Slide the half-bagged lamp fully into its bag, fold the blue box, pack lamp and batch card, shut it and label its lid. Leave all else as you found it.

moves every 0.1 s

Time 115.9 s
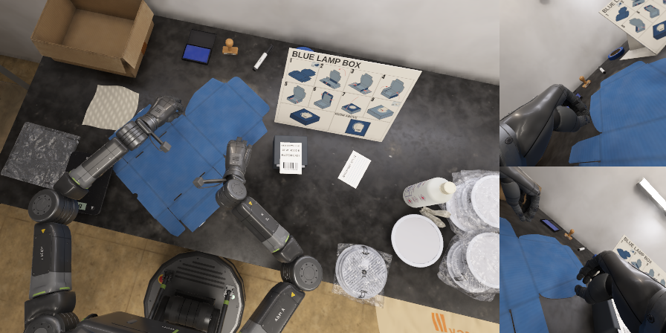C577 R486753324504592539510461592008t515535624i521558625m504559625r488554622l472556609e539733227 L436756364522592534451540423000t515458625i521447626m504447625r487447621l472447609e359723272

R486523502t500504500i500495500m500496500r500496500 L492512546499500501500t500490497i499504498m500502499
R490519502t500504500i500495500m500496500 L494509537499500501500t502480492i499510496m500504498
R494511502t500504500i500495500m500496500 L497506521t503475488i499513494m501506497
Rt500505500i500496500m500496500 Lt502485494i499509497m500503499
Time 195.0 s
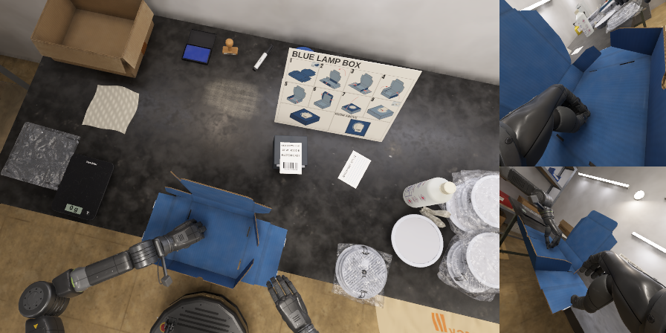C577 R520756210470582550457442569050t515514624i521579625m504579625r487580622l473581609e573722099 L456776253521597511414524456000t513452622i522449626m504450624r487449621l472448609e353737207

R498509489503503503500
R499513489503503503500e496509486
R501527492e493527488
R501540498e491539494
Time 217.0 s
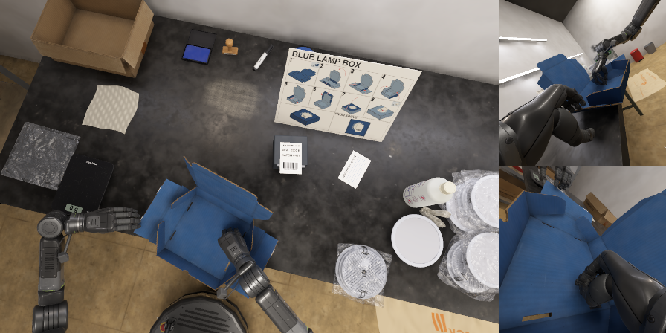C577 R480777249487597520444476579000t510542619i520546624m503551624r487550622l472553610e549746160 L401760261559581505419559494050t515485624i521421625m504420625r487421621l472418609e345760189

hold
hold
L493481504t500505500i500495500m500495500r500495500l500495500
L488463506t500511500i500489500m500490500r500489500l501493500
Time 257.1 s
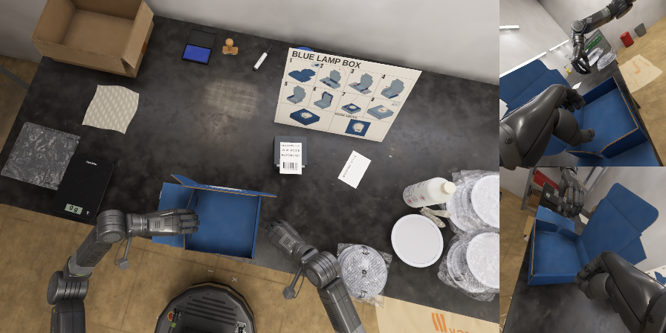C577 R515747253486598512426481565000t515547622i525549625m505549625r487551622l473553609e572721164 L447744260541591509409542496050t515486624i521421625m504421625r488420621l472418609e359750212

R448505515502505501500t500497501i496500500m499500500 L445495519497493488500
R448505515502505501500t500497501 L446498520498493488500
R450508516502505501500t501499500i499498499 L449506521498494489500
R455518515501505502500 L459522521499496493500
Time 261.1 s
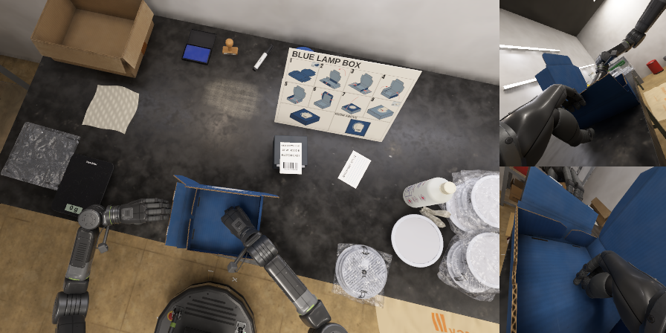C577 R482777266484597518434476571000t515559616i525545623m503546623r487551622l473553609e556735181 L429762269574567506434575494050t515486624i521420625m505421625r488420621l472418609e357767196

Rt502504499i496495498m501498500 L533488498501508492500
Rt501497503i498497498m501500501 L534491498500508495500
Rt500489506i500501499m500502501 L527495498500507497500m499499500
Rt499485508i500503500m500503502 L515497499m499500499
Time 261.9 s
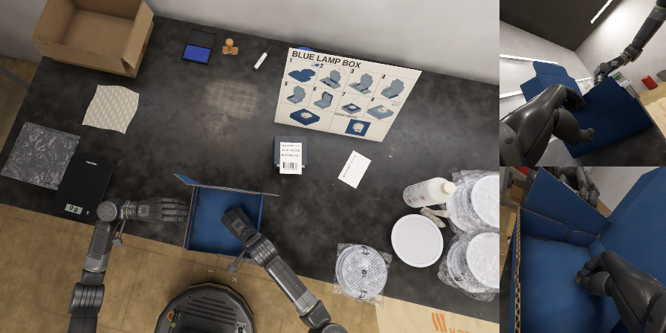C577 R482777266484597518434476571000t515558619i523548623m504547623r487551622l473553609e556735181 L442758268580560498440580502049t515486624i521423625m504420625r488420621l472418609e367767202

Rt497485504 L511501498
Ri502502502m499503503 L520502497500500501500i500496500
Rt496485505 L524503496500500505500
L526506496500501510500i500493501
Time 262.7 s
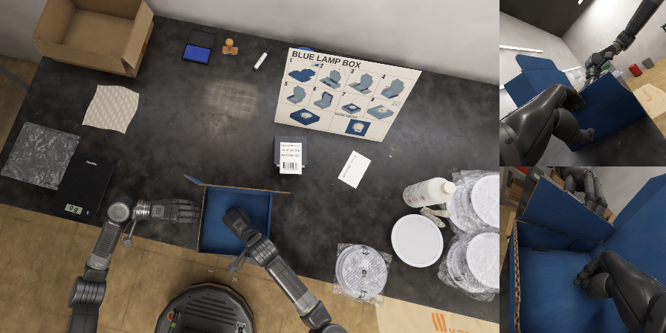C577 R483777266485597518434477571000t514554618i524545624m504545623r487551622l473553609e556735181 L452759267565576497424565504048t515486624i521423625m504423625r488420621l472418609e369762208

Ri503506502 L512505498502502523500i500490501
Ri503505501m499505503 L512505499502502523500i500492500m500496501
Rt494488504 L512505499502502523500m500495501
L511507498502502522500m500493501
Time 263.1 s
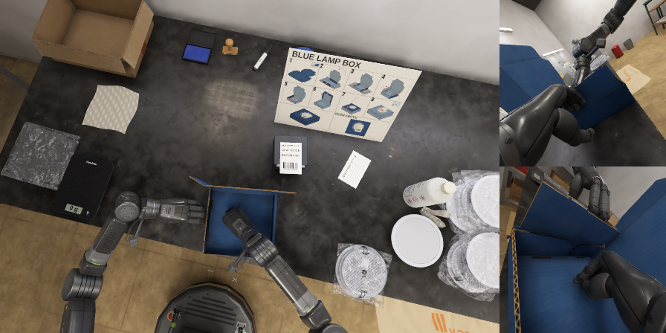C577 R483777266485597518434477571000t514553618i525547625m504545622r487551622l473553609e556735181 L454761267541591497409541507049t515486624i521418626m504425625r488420621l472418609e370753215

Rt494488505i502504500 L510513498501502521500i500496500m500492501
Ri503505500 L509516498501503521500i500498500m500491501
Rm498506504 L509514499502503521500i500499500m500490501
L509509499502503520500i500504500
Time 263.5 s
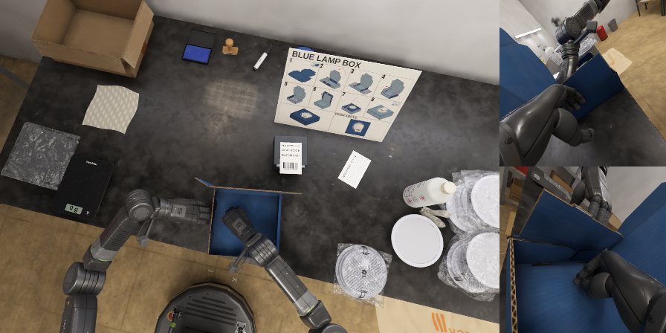C577 R483777266485597518434477571000t515553619i525546623m504545623r487551622l473553609e556735181 L455765267517599498402517510053t515486624i521415626m504421626r488420621l472418609e375747220

L507505499502502515500i500505499m500493500
Li500505500
Ri501503501
Lm500496500
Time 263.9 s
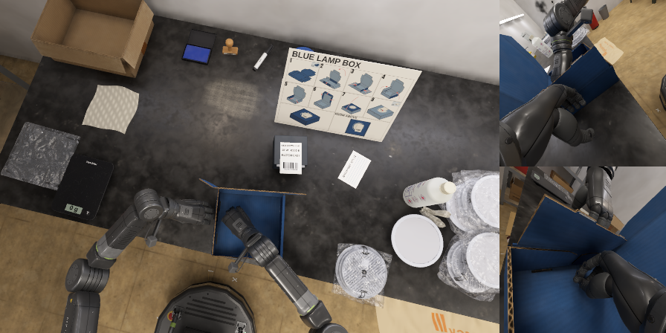C577 R483777266485597518434477571000t515551620i527549624m503544622r487551622l473553609e556735181 L456766267505600500401505512052t515486624i521420625m504418626r488420621l472418609e378744222

Lm500497500
Lm500498500
Lm500499499
Lm500500499
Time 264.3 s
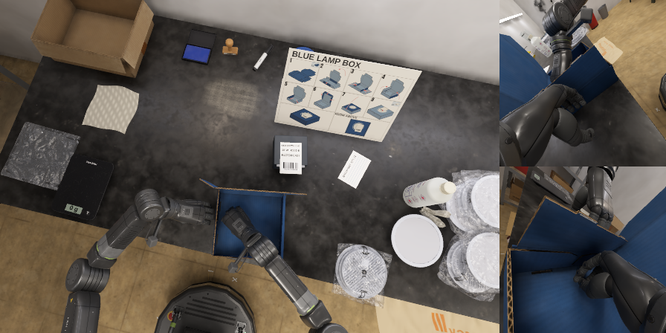C577 R483777266485597518434477571000t515551621i527550624m503544622r487551622l473553609e556735181 L456767267504600500401504512052t515486624i521420626m504418626r488420621l472418609e378744222

hold
Lm499500500
Ri500501500
hold
Lm500499500
Lm501500500
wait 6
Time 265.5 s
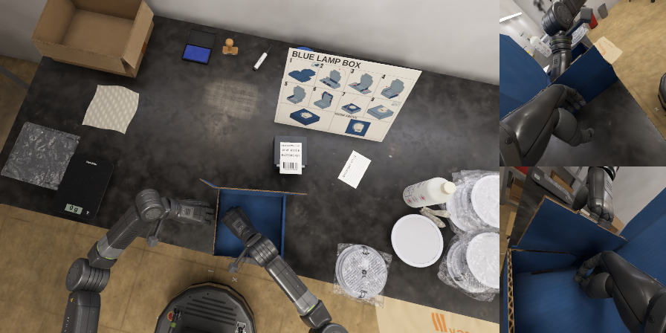C577 R482777266485597518434477571000t515550621i527550624m504544622r487551622l473553609e556735181 L456767267504600500401504512050t515486624i521420626m504421625r488420621l472418609e378743222

Rt494491502 Lm499500500
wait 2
Ri499500500
L498499498500498497500m500499500
L494497496500495491500
L490496495500492487500m501499500
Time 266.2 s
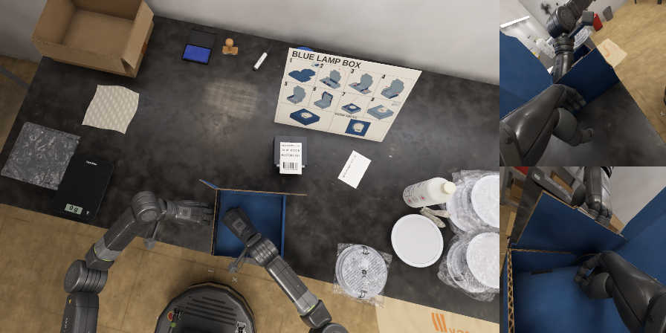C577 R482777266485597518434476571000t515550620i526551624m504544622r487551622l473553609e556735181 L455766266511599500401511508050t515486624i521420626m503421625r488420621l472418609e376745221

Rm498507505 L488494495500490485500
L489495494499490485500
L489495494500491485500
L488498495500491485500
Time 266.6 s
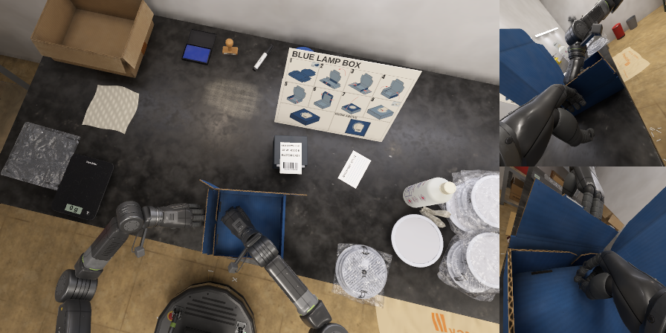C577 R482777266485597518434477571000t515550620i526551624m504544622r487551622l473553609e556735181 L451764264531595503405531495050t515486624i521420626m504421625r488420621l472418609e366753213

L487499495500491485500
L485504496501491485500
L484507496502491485500
R503498497 L482512497502491485500
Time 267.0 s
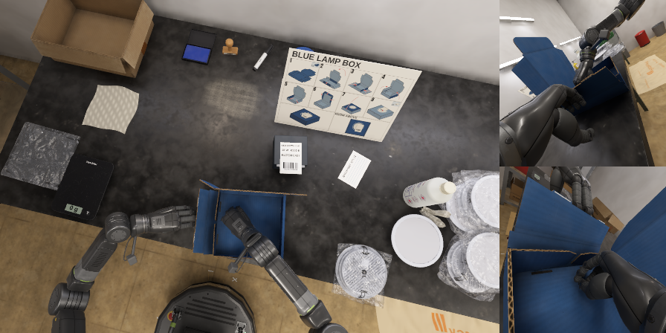C577 R482777266485597518434477571000t515550620i526551624m503544622r487551622l473553609e556735181 L446765263549587510415550485050t515486624i521420626m504420625r488420621l472418609e357761202

R508480497 L481515497502491484500
R510471498m498506504 L484513498502493488500
R506476498t495491502 L491506498
hold
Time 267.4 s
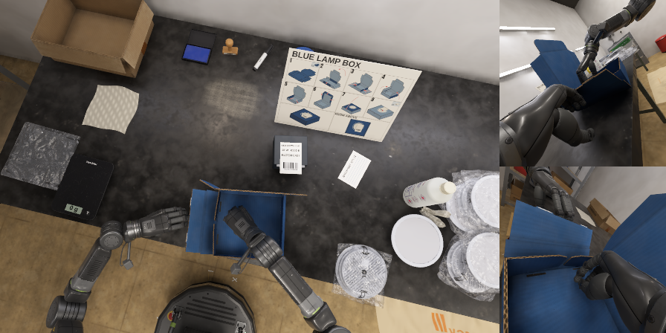C577 R485769266485597517434478571000t514549621i526550624m503546625r487551622l473553609e558731180 L441769262559579516424561479050t515486624i521420626m504420625r488420621l472418609e352768191

Rt495492502 L501500500500500500500
Ri501500500 L501500499
R500499499
hold
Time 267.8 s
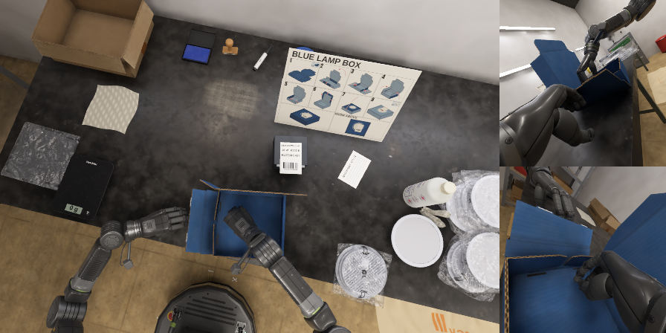C577 R485769266485598516434478572000t514548620i526550623m502547625r487551622l473553609e558731180 L441769262559579516424562479050t515486624i521420626m504420625r488420621l472418609e352768191

hold
R501499499i499500500 L500500499
R502499499 L500501499
Ri498499500
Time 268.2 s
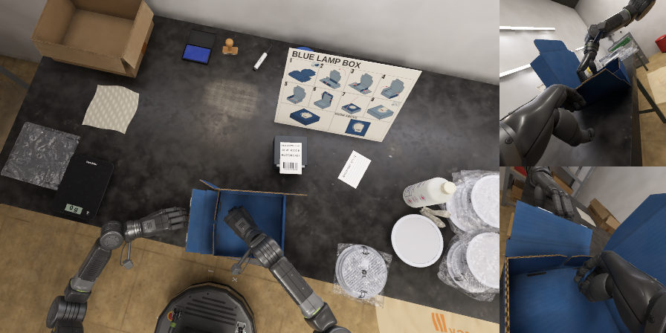C577 R485769265485598516434478572000t511543622i526550623m501550627r487551622l473553609e558731180 L441770262559579516424561479050t515486624i521420626m504420625r488420621l472418609e352768191

L500500499
Rt498503499i498497500m500499499
Rt500514494i497492497m500496497
R501497498t500518492i497490497m500496498
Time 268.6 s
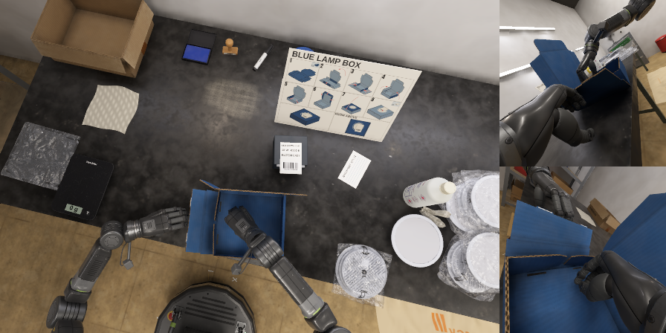C577 R486769265485598516434478572000t510546621i523545623m501551626r487551622l473553609e558731180 L441770262559579516424562479050t515486624i521420626m504420625r488420621l472418609e352768191

R503487496499497499500t499502499i499502501m499505501r500505501l497509502
R506475495498494497500t496471505i500528505m499525503r498523502l496524503
R508468494498492496500t495454504i500547503m499535501r499539501l499537498
R510468493497491495500t501457503i500537501m500533501r498534499
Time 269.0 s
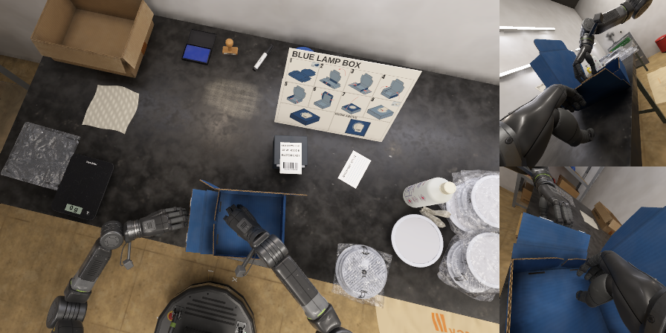C577 R488760263488598513427482566046t507517625i524577627m500579629r486580624l470582611e559727181 L441770262559579516424562479050t515486624i521420626m504420625r488420621l472418609e352768191

R515472493497490495500t504472499i498521499m501517499r501519498l503516496
R520476494497489494500t505488499i498510498m503510497r502507498l501510497
R526485493496488494500i498507499r502504499e503486500
R529492494496488494500t502499500
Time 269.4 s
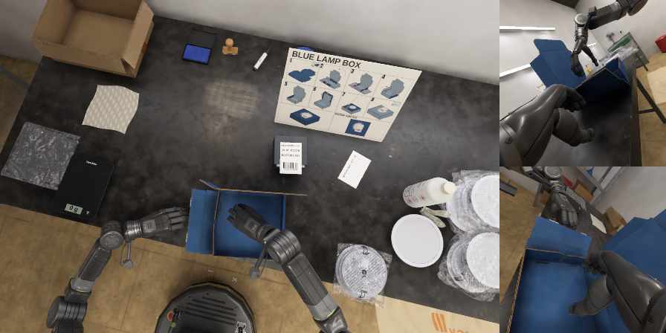C577 R497753261494600507417491555079t512498624i522593625m502593626r487593622l472594607e560721181 L441770262559579516424562479050t515486624i521420626m504420625r488420621l472418609e352768191

R532497494496488494500t502501500
R531497494496488494500
R532497494496488494500m501500499
R531497494497488493500t501500500
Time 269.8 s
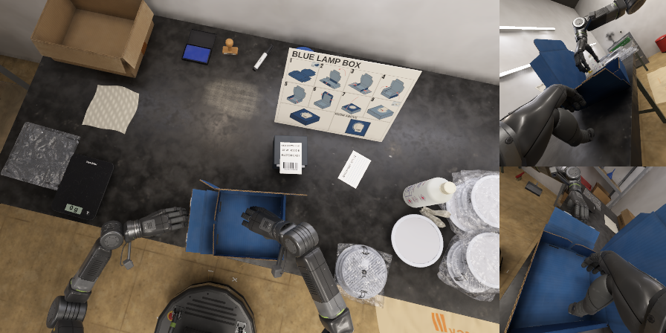C577 R509752259501600502409501541079t513500624i521594625m503594626r487594622l472595607e560719181 L441770262559579516424561479050t515486624i521420626m504420625r488420621l472418609e352768191

R532498493497488493500t501500500m501500500
R531498493496488493500
R531500494496488494500t501501500
R528504495496489494500
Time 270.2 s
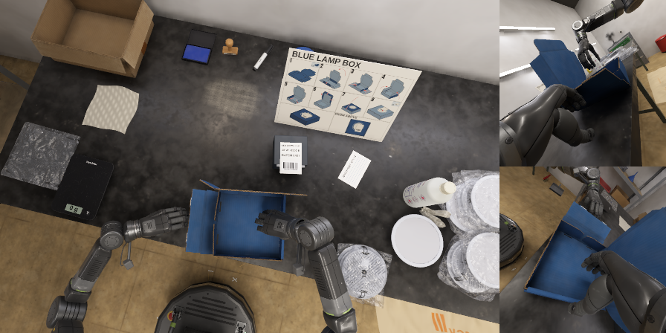C577 R522752257510599498404510525079t514500624i521594625m504594626r487594622l472595607e560717182 L441770262559579516424561479050t515486624i521420626m504420625r488420621l472418609e352768191

R520515497498492496500t501500500e498499502
R510525499499496497500
R503531501
R499532501
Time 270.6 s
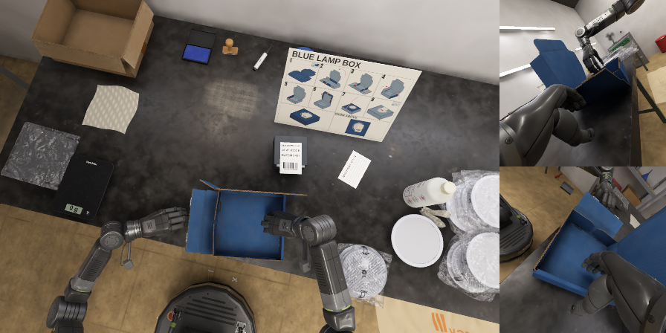C577 R526762257514599497403514519078t515500624i521594625m504594626r487594622l472595607e559718182 L441770262559579516424561479050t515486624i521420626m504420625r488420621l472418609e352768191

R496531501500500500500
R495530501
R494526500
R496520500 L501497499500501499500
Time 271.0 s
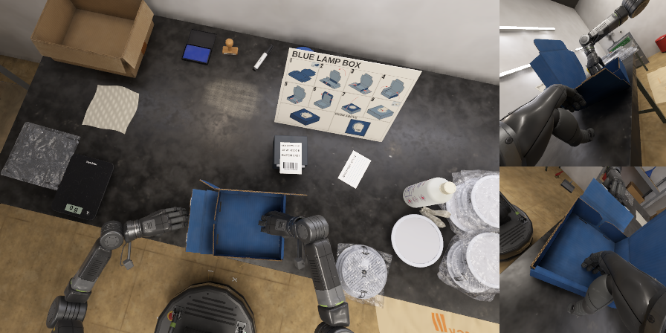C577 R525773257514599497403514519078t515500624i521594625m504594626r487594622l472595607e558724182 L441770262559579516424561479050t515486624i521420626m504420625r488420621l472418609e352768191

R497514499 L509490499502503494500
R499510499 L518482500503506489500
R501509498m500501500 L525479500503508487500
Ri500500501 L528480501502508488500
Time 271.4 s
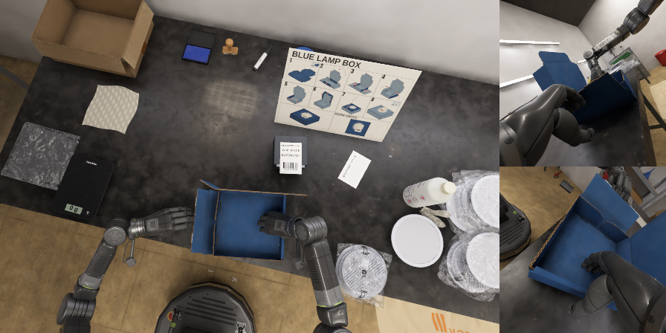C577 R524775258512599499403512520077t515500624i521593625m504591625r487594622l472595607e557726182 L448763262571570513432572488050t515486624i521420626m504420625r488420621l472418609e359771193

Rm500503501 L531484501502508489500m499500500
R501508498 L533487500501508490500e529503513
Rm500503501 L534491500501508493500
Rm500504501 L532493500500508496500
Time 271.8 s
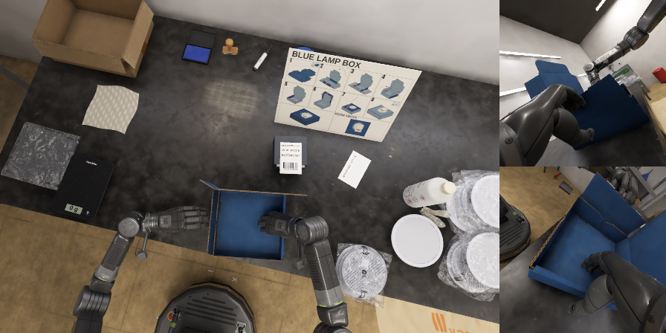C577 R524775258511599498403511520077t515500624i521593626m504591625r487594622l472595607e557726182 L462759263579560506440580496049t515486624i521422626m503421625r488420621l472418609e370772198

Ri499500500 L522496500
L509498500500502500500i500498500m501500500
Rm499506500 L503501499i500493500
Li500492500
Rm500507500
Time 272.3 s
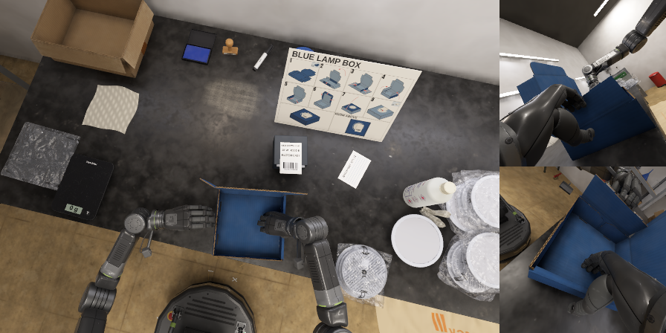C577 R524775258511599498403511520077t515500624i521593626m504592625r487594622l472595607e557726182 L465758263580560503440580498047t515486624i521426624m504421625r488420621l472418609e375771201

L507501499i500491501
Ri500501500m500506501 L514503500500501501500i500490501
L520504500500501505500i500488501m500499501
Ri500505499 L523505500500502511500
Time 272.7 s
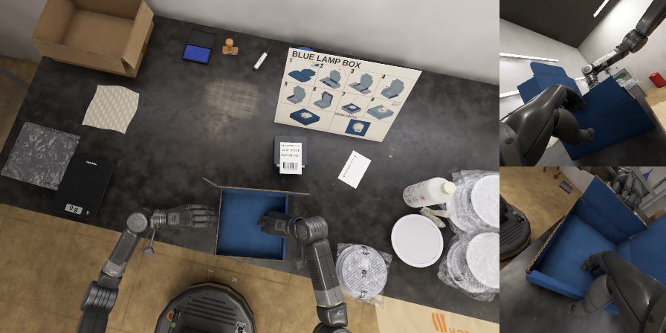C577 R524775258512599499403512520075t515500624i520587626m504593625r487594622l472595607e557726182 L467758263580560502440580498047t515486624i521426624m504421625r488420621l472418609e377771202

Ri500508499 L522506499500502517500i500486502
Rt501504501i501509499m500506501 L520508498500502520500i500485502m500497501
Rt501506501 L519511497500502522500i500484502
Rt501508501 L519512496499502523500i501481502m499494502
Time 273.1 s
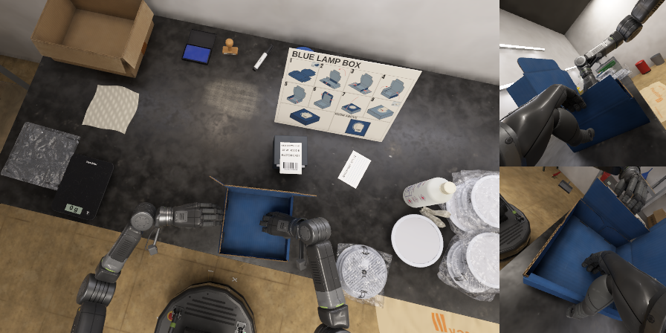C577 R526775257511599499403511521086t515494623i521596625m504593625r487594622l472595607e558726182 L470758264566575502425566500043t515486624i520428625m504427624r488420621l472418609e377763210

Rt500508501i500499500m500503500r500498500l500498501 L519512495499503524500i501479501m500491502
Rt500511502i500495501m500499500r500494500l501495502 L520513494499503524500i502477501m500487503
Rt499514502i500493501m500497500 L521513494500504524500i502475500m501484503
Rt499513502 L522514493500504524500i502474499m501480503
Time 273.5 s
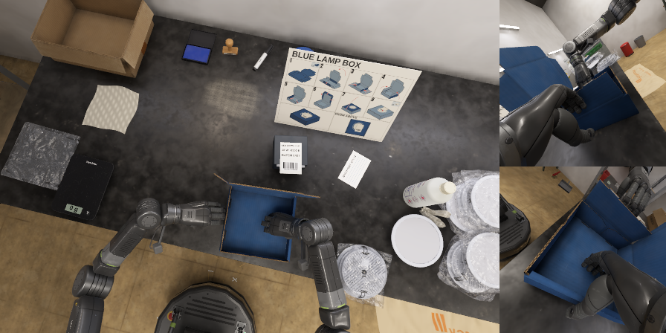C577 R527775257511599499403511521086t516493623i521595625m503592625r487589622l473591609e559726181 L471759265544590501410544500040t515485624i520429625m503433623r488422621l472418609e378754217

R487508501t499515502 L522517492500504523500i503472499m501477503
L522523491500505522500i503471498m501475503r500496501
R501501501500500500500t499514502 L502499500500500498500t500496500i503477499m501479503r500502501l500504500
Ri500498500 Lm502480501r500504500
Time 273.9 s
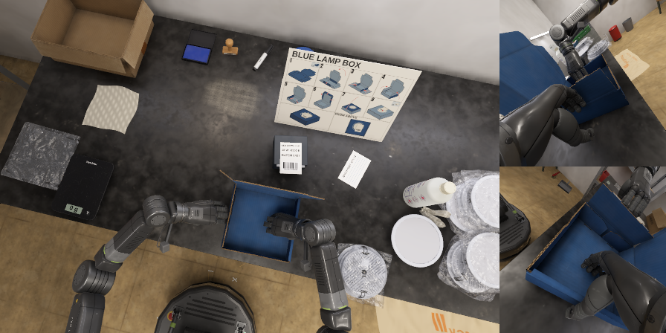C577 R529775257509600499403509521082t516494623i521591626m504590625r487588622l473590609e559727180 L471761266531595501405531500046t515485624i521422626m503426626r488420622l472419609e381749220

Lt500497500i503482499m502483501
Li502489499m502493499
Li501490500m501494500
Rt499508501i500499500m500501500 L505499496i501491500m501495500
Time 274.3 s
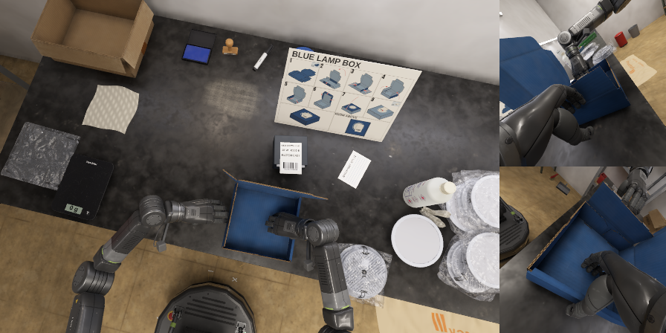C577 R530775257508600499403508522080t516496624i521592625m504590625r487588622l473590609e560727180 L471760267535594501406535500049t515482624i522417626m504418626r488424622l472422609e379750219

Rt499507501 Li501493500m501496500
Rt499505501i499500500 Li500494500m501496500
Ri500501500 Li500495500m501497500
Rt499504501m500502500 Li500495500m501497500
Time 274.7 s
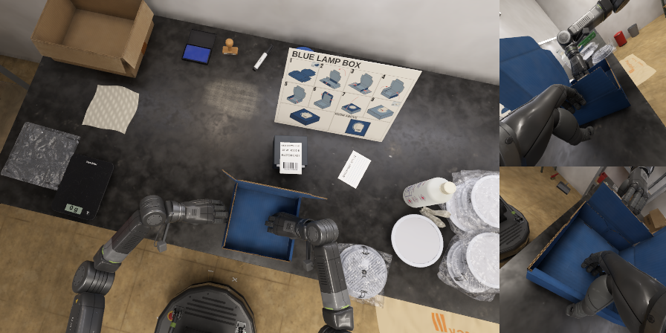C577 R530775257509600499403509522081t516496624i521593625m504590625r487588622l473590609e560726180 L471760267535594501406535500047t515482624i522419626m504422626r488424622l472422609e379750219

Rt499504501 Li500496500
L502499497i500496500m500496501
L489498500500500499500i499497500m500496501
Rt499505501 L470496504500499498500i499497500
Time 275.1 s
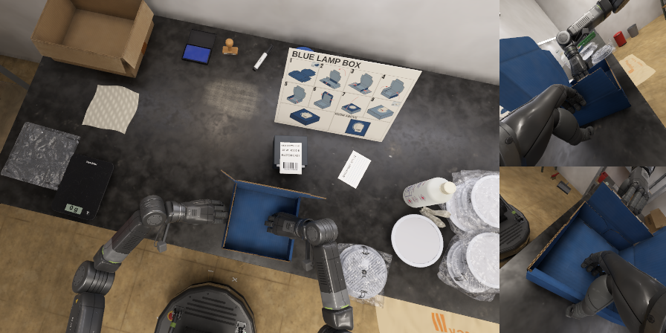C577 R529775257509600499403509521083t516495624i522593625m504592625r487588622l473590609e560726180 L470760266535594501406535500046t515482624i522420626m504423626r488424622l472422609e379750219

R496503499t499506500m500502500r500506500l499504498 L454496508500496495500i499499499
R497505499t499505500l499505498 L447497508500494491500i500505499m500499500
R498508499 L448495508501491488500i500506499m500501500
R499511499t499503501m501502501 L452490507501488487500i500505500m500503499
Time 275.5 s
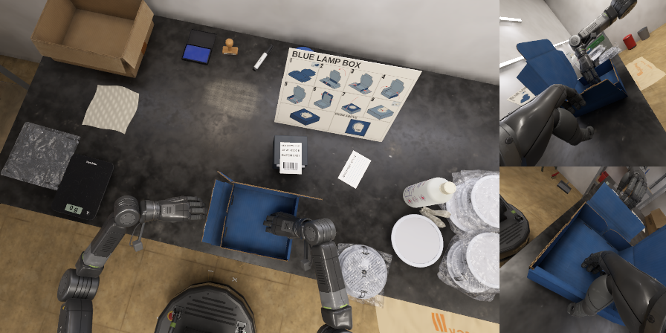C577 R529775257510600499403510521078t515500624i521593625m504592625r487594622l473592608e559727180 L452758270545589505411545493046t515482624i521422625m504420626r488424622l472422609e365754212

R499511499i499500501l500503499 L466477503501487487500m500504499
Rt500503501 L482464498501488489500
Rt500504501m500503501 L499455495502488490500m500502500
L511457494503487491500
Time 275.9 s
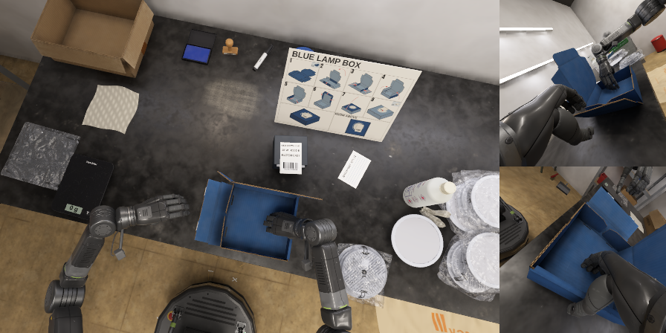C577 R529775258508600500403508522079t515499624i522593626m504592625r487594622l473595607e559727180 L444745270556581515421559480043t515482624i521424625m504424625r488424622l472422609e355756206

Rt500505501m500503501 L526468496503486492500
Rm500504501 L539481498503487493500
L549491499503488494500
Ri498500500 L551495500503488495500
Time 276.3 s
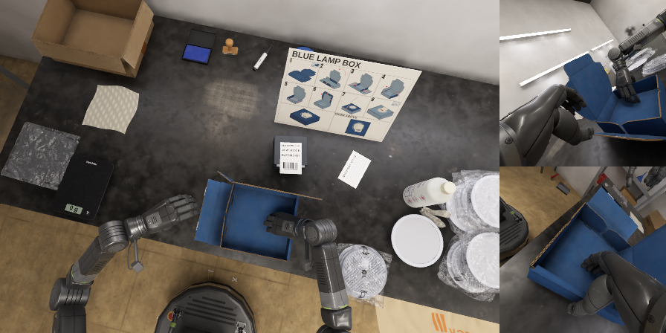C577 R529775258508600500403508521078t515500624i521593626m504592625r487594622l473595607e559727180 L457736269560574529432567469042t515482624i521424625m504424625r488424622l472422609e361758208

Ri498500499 L550495500503488495500
L549495501503488495500
Rm500505501 L550495500503488495500
Rt500505501m500505501 L550495501503488495500
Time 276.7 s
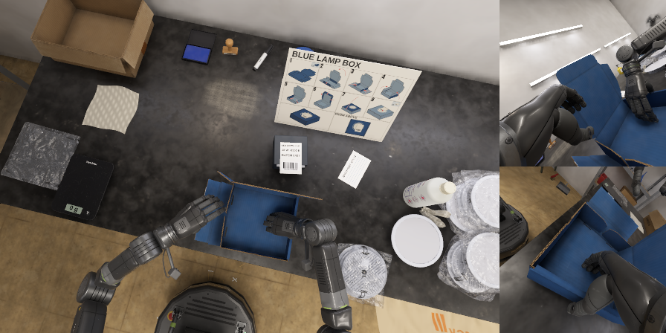C577 R529775258508600500403508521078t515500624i520593625m504592625r487594622l473595607e559727180 L477734270559569541442572462042t515482624i521424625m504425625r488424622l472422609e380764210

L550496500504488495500e553509497
R498511498i501500500 L548497501504488495500e544500500
L535496500503491496500e529496502
Rt501505500 L516497500e515498501
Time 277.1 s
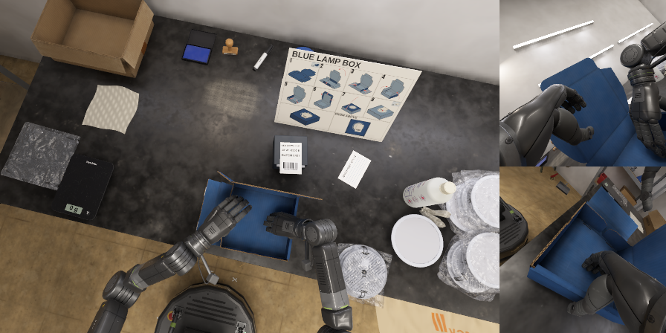C577 R529775258508600500403508522078t515500625i520594625m505593625r487594622l473595607e559727180 L496732270557563553453577457042t515482624i521424625m504425625r488424622l472422609e398765209

Rm499505501
hold
Ri501500501
Rt500503501i502500501m499506502
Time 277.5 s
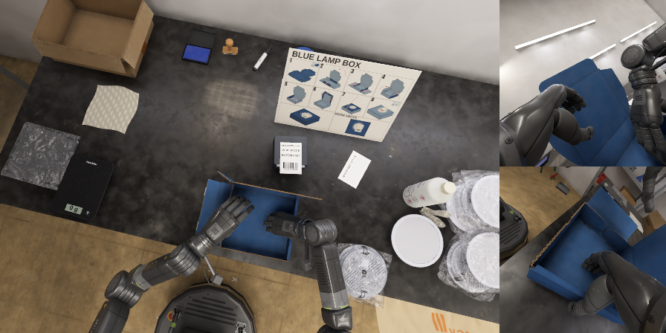C577 R529775258508600500403508522076t515502624i520593625m505593625r487594622l473595607e559727180 L497732270556563553454578457042t515482624i521424625m504425625r488424622l472422609e398765210

hold
Rt500502501 L498500502
Rm498506501
L498500502
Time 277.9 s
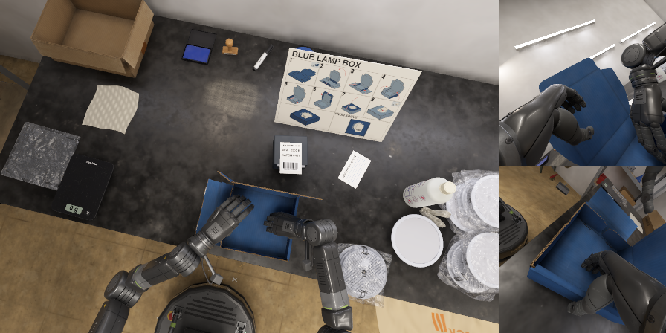C577 R529775258508600500403508522078t515500625i521594626m504593625r487594622l473595607e559727180 L496732271556563553454578457042t515482624i521424625m504425625r488424622l472422609e398765210

Rt500503500
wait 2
Rm498507501 L507500507495498505500t500504500i500496500m500496500r500496500l500496500e508484512
L515500515490495510500e517469522
Rt500501500 L520498522488494512500e525461525
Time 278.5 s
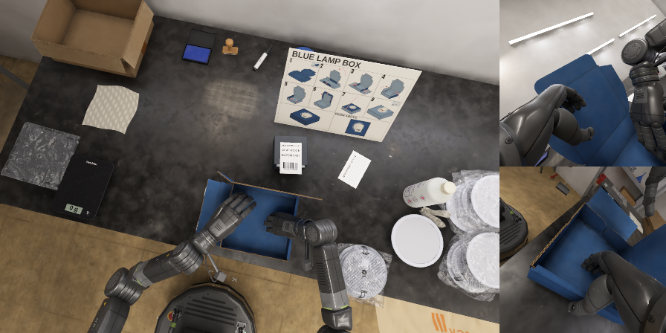C577 R529775258508600500403508522077t515501624i521593626m504593625r487594622l473595607e559727180 L499733274551569551451572451048t515484624i521422625m504422625r488421622l472419609e401760214

L518500525489495510500
Ri502499499 L513499530494498506500
Rt500501501m498508501 L509500534
L506502537500500500500
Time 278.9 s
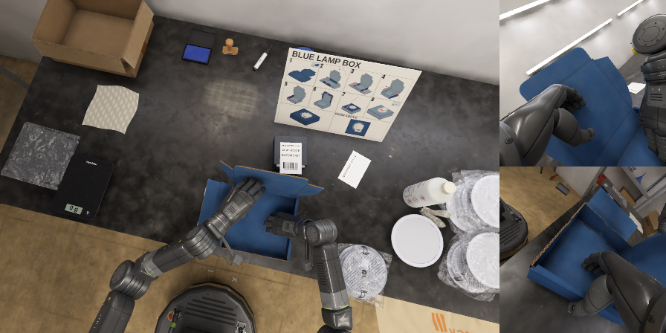C577 R529775258508600500403508521077t515500624i522593625m504592625r487594622l473595607e559727180 L505733285542579545446562443050t515486624i521421625m504421625r488420622l473419609e409748220

L505504534
Ri499501501 L503503522
L500500508
Ri498501501m498508502 L497497489
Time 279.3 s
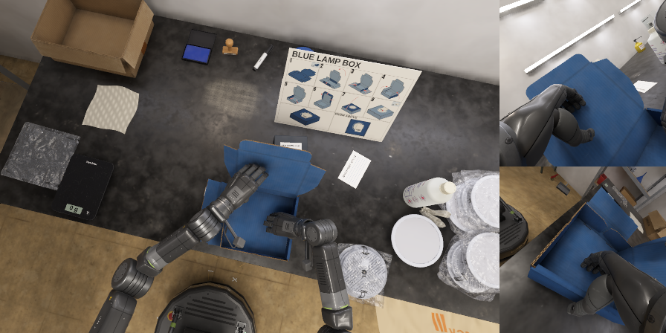C577 R529775257508600500403508521079t515499625i522593625m504593625r487594622l473595607e559727180 L506734294542579545446562442050t515486624i521421625m504421625r488421621l473418609e412744221

Rt500504501i498501500 L493495475
L490496467
Rm499509501 L487497467
Rt501504500 L486499468e484511497
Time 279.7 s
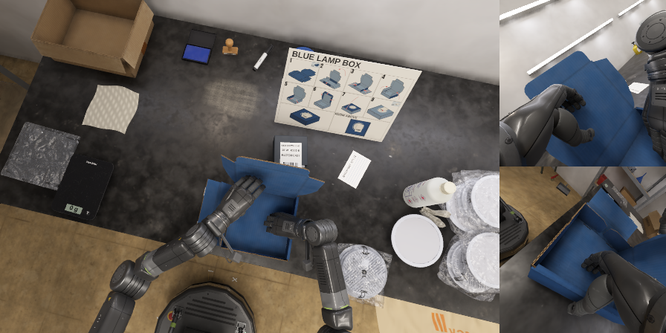C577 R529775257508600500403508521079t514499625i521593626m504593625r487594622l473595607e559727180 L503733283542578546447562443050t515486624i521421625m504421625r488420622l473418609e408750219

L483500471e475504502
L469501481499505502500e460498506
Rt501503500 L453502493498509503500e450500504
Rt501502500 L442501501497512503500e443499501
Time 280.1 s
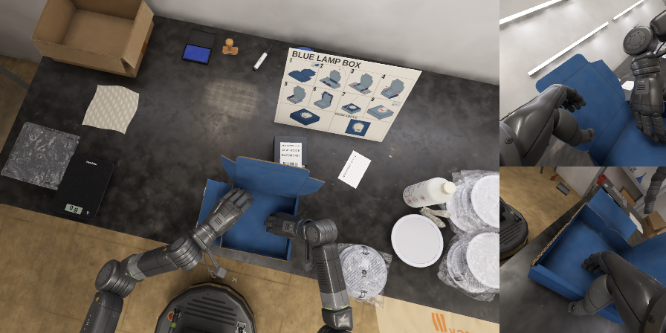C577 R529775257508600501403507521077t515502624i521593625m504593625r487594622l473595607e559727180 L495733274542579544444561444050t515486624i521421625m504421625r488420622l473418609e394751220

L440501502497513502500
R498511499t501501500 L440500503498513502500
L441500503498512502500
L441500502498512503500
